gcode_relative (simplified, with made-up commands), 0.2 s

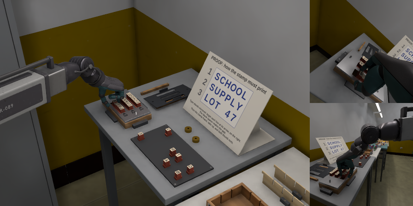R 623 296 49, 0 2 -100, 99 15 0, 12, tips 15 25 122, 15 70 123, 6 35 81, -8 30 75, -18 32 68. Base. Camera 237 -1026 963, 32 76 -56, 91 -41 -4

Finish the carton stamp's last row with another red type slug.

G91 G1 X-0.1 Y-0.2 Z2.3 A0.0 B0.0 C0.0 S12.2
M100 (middle) 0.5 0.6 1.6
M100 (ring) 0.1 0.4 1.4
